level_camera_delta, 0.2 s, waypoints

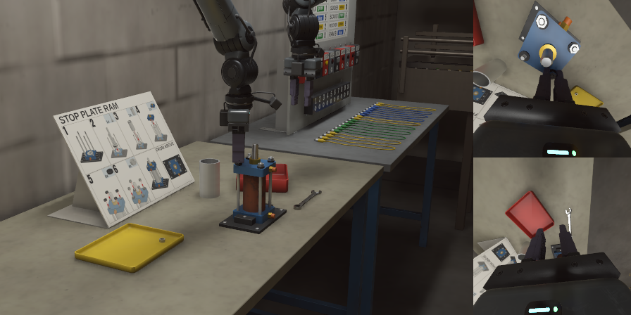R 187 309 1749, 0 100 0, 89 0 -46, 30. L 8 396 1458, -1 100 0, -3 0 -100, 12. Base. Camera 564, 0 26 96, 100 -1 0

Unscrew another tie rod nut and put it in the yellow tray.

R500500500 L500500501500442499496 B500500500
